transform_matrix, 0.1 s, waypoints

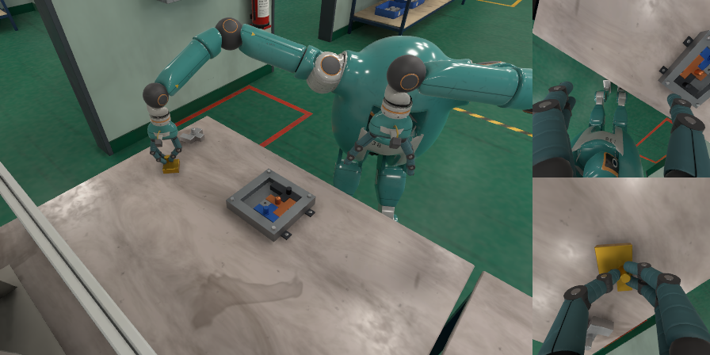R 313 -721 38, 1 -5 -100, 30 -95 6, 4, tips 0 -9 146, 12 12 147, -12 13 147. L 433 -75 220, 0 0 -100, 0 -100 0, 126, tips 0 75 145, 12 -74 147, -12 -74 147. Base. Camera 1102 -222 763, -71 -15 -68, -20 98 -1
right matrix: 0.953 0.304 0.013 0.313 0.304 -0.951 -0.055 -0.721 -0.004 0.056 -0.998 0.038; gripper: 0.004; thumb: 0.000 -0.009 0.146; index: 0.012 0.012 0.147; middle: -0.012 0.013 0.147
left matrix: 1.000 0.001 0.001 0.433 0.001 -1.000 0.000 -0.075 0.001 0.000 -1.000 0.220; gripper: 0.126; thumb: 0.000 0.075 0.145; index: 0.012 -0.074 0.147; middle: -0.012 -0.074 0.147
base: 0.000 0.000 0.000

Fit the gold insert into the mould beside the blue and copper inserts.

right matrix: 0.956 0.294 0.010 0.312 0.295 -0.954 -0.054 -0.722 -0.006 0.054 -0.999 0.038; gripper: 0.000; thumb: 0.000 0.003 0.139; index: 0.012 -0.001 0.142; middle: -0.012 0.001 0.143
